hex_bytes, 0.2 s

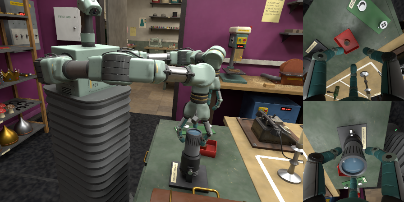R 175 382 645, 0 100 0, -69 0 73, 66, tips 0 -40 147, 35 21 147, -35 21 146. L 292 342 894, 0 100 0, 33 0 94, 54, tips 0 35 146, 31 -18 147, -30 -17 146. Base. Camera 566, 1 35 94, 100 -4 0

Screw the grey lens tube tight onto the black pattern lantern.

8087F98057FD81527988B8008008008008008008008008008008008008008008009DF800800800800800800800800800800800800
